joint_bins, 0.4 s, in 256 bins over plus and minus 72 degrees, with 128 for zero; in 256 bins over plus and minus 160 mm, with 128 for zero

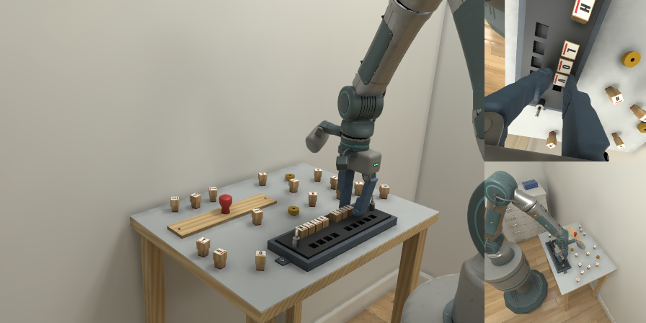R joints 32 28 118 1 33 63, 430 -251 37, 2 0 -100, 99 -12 2, 24. Torso joints 109. Camera -35 643 494, 63 -70 -34, -74 -67 2

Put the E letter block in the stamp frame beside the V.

128 124 128 128 131 128 81 128
